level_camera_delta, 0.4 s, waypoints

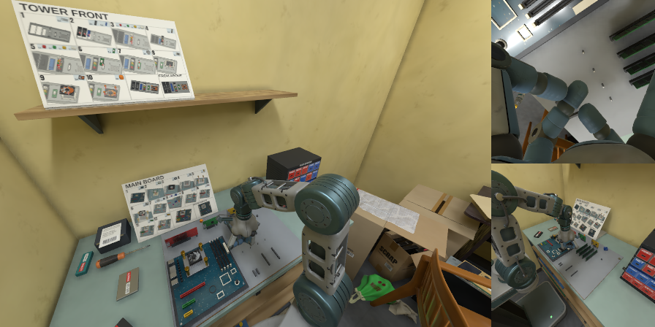R -5 624 447, 1 100 1, 72 -2 69, 23, tips 0 -21 127, 124 0 138, 0 21 127, 9 0 141. Base. Camera 740, 0 48 88, 100 0 0

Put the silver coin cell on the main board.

R516508563503518498501t500500500i500500500m500499500r515500479 B500500500
